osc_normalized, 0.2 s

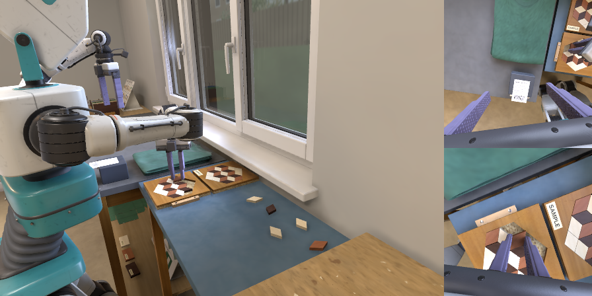R 481 51 35, 0 0 -100, 68 -73 0, 28. L 399 347 316, 0 0 -100, 0 -100 0, 128. Base. Camera -97 -848 505, 64 69 -33, 72 -69 -6

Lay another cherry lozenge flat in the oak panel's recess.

[-0.036, -0.010, -0.005, 0.000, 0.000, 0.000, 1.00, 0.000, 0.000, 0.000, 0.000, 0.000, 0.000, -1.00, 0.000, 0.000, 0.000]
